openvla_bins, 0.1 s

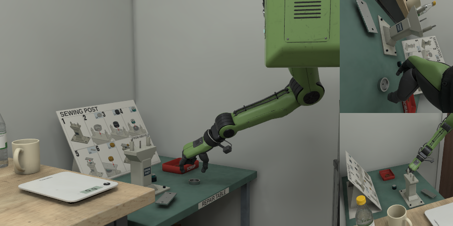R 83 204 1600, -1 79 62, -100 0 -2, 38, tips 15 10 124, 15 83 126, 6 44 74, -10 40 66. Base. Camera 1265, -2 -99 -14

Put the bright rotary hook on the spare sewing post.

128 130 128 128 128 128 102 128 128 128 128 128 128 128 128 128 128 128 128 128 128 128
